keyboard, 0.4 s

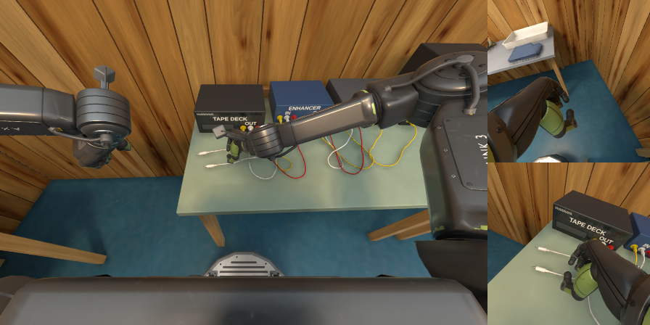R -52 446 355, -41 91 -3, -9 -1 100, 6, tips 17 31 106, 18 62 108, 6 43 75, -9 40 66, -21 39 59. L -338 347 290, -7 92 39, 98 0 19, 7, tips 17 -31 106, 18 -63 108, 6 -44 74, -10 -40 66, -22 -39 60. Base. Head 0 54. Camera 1326, 0 81 59, 100 0 0

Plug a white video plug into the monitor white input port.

R> a29 f20 s9 q4 l1 L> x1
